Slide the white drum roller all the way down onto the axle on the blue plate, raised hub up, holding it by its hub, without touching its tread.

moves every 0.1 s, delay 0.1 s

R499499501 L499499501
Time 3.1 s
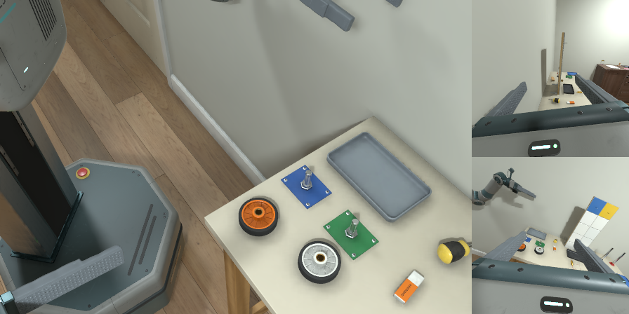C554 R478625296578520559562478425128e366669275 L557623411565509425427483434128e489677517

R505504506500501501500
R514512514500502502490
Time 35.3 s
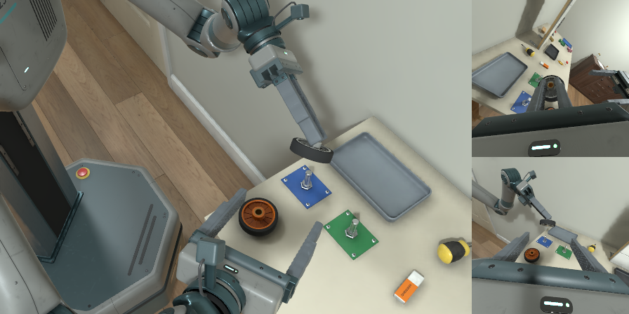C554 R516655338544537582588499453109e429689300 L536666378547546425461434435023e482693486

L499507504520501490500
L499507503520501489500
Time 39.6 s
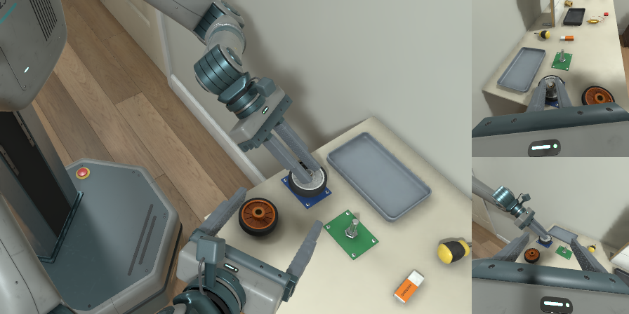C554 R516655338544537582588499453109e429689300 L536694380565564459447500415023e488686484

L499499501
hold
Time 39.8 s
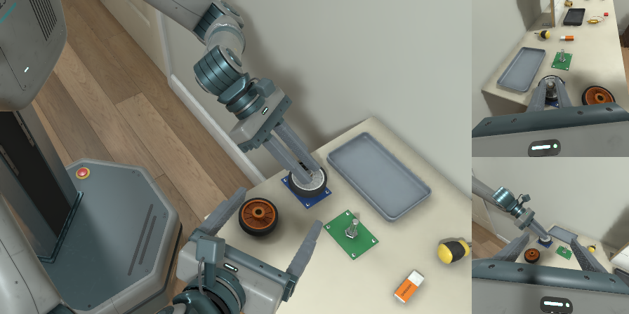C554 R516655338544537582588499453109e429689300 L536694380565564459447499415023e488687484

hold
L499499501500500500510
L499499501500500500509
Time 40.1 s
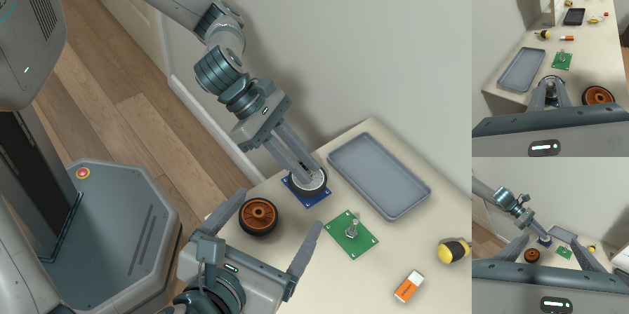C554 R516655338544537582588499453109e429689300 L536694380565564459447499415023e488686484

hold
L499498501
L499493501
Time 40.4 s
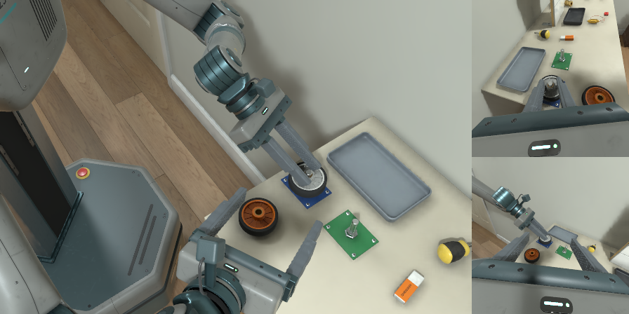C554 R516655338544537582588499453109e429689300 L536694380565564459447499415032e488686484

L499483501
L496471503500500500513
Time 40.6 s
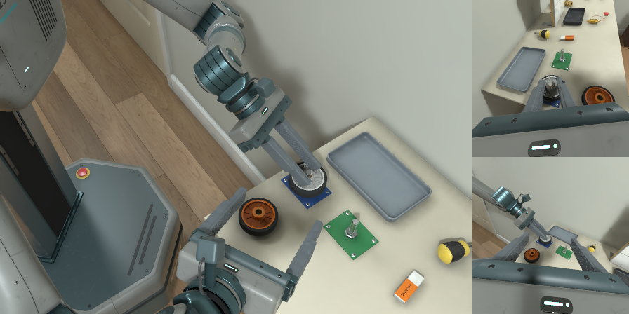C554 R516655338544537582588499453109e429689300 L536694380565564459447500415032e488686484

L491460506
L482453511500500500532e513483493
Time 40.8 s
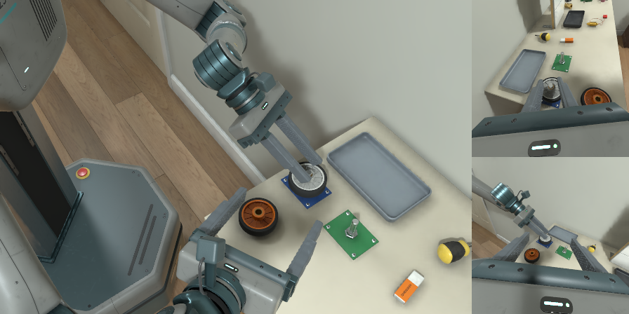C554 R516655338544537582588499453109e429689300 L536690380565564459447499415046e490684483

L472451518e511484493
L467455522500500500515e509486494
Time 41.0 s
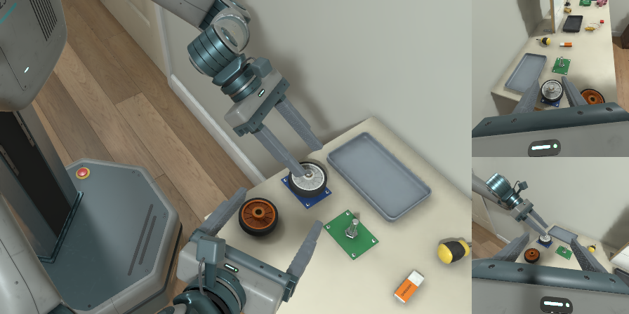C554 R516655338544537582588499453109e429689300 L533682381565564459447499415074e492681482

L467462522e508488495
L475473517
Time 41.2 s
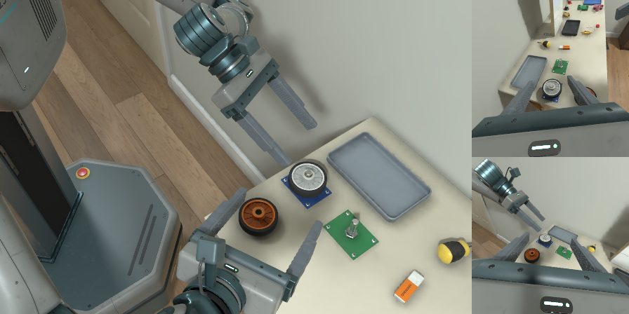C554 R516654338544537582588499453109e429689300 L528673385565564459447499415089e494679481

L486486510
hold
